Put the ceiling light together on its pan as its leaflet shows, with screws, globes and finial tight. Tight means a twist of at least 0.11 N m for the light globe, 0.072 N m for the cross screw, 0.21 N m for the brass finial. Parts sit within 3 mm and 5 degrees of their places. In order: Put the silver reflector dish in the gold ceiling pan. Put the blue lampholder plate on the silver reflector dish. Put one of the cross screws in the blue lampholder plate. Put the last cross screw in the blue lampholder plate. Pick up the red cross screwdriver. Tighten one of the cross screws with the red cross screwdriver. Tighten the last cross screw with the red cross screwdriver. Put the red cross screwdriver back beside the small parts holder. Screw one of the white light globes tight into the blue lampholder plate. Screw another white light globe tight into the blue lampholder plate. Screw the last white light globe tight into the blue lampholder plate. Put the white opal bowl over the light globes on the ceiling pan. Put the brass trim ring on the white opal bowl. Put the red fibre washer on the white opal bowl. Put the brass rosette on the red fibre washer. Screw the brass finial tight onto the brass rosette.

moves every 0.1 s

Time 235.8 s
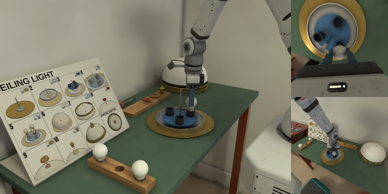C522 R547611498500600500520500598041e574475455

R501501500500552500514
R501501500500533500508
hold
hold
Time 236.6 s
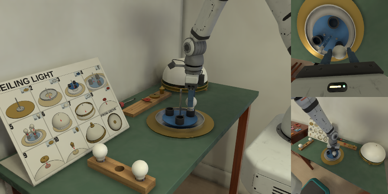C522 R547611498500600500515500599049e574475455

R500500500500444500500
R500500500500443500500
R500500500500443500500
R500500500500444500500
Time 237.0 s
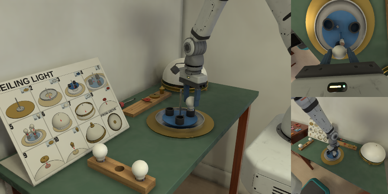C522 R547611498500600500436500577049e574475455

R500500500500444500500
R500500500500443499500
R500499500500443499500
R500500500500444500500
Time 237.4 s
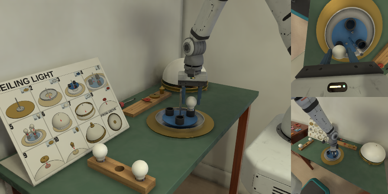C522 R547611498500600500401500514049e574475455

R500500500500444500500
R500500500500443500500
R500500500500443500500
R501500500501444500500
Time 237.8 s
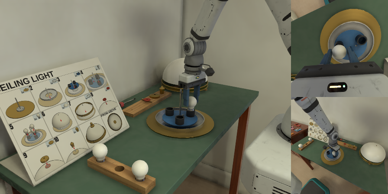C522 R547611498500600500431500428049e574475455

R500499500501444500500
R500499500500444500500
R500500500500443499500
R500500500500443500500
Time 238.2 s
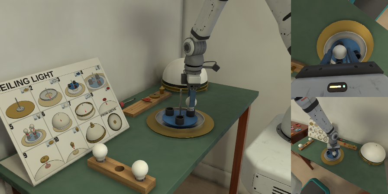C522 R547611498500600500508500400049e574475455

R500500500500444500500
R500500500501444500500
R500500500501443500500
R500499500500443500500
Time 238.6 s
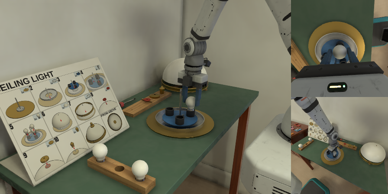C522 R547611498500600500580500440049e574475455

R501500500500444500500
R500500500501444500500
R500500500501447500496
R500499500500467500500
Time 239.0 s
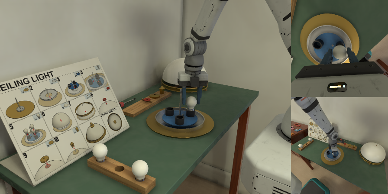C522 R547611498500600500600500507049e574475455

R500500500500488500500
R500500500500498500496
hold
R500500500500501500496
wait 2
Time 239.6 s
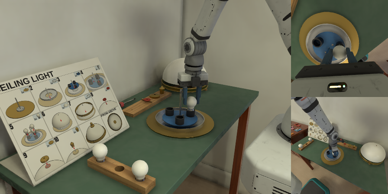C522 R547611498500600500598500517043e574475455

hold
hold
R500500500500523500500
R500500500500547500500
R500500500500556500500
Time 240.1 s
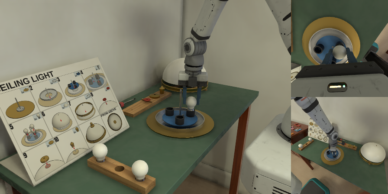C522 R547611498500600500596500473042e574475455

R500500500500556500500
R499500500500556500500
R499500500499556501500
R499500500500557501500
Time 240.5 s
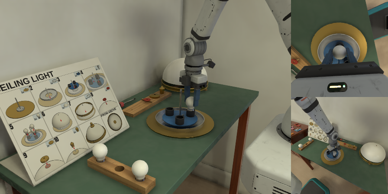C522 R547611498500600500545500411043e574475455

R499500500500557501500
R499500500500557501500
R499500500500556501500
R499500501500556500500
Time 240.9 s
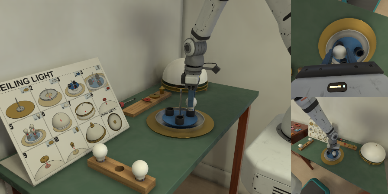C522 R547611498500600500463500407042e574475455

R499500501500557500500
R499500501500557501500
R499500501500556501500
R499500501500556501500
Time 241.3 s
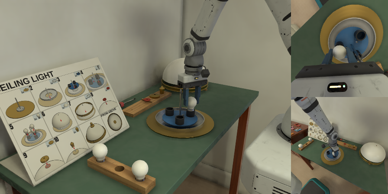C522 R547612497501600500410501456042e574475455

R499500501500557501500
R499500501500557501500
R500500501500556501500
R500500501500556501500
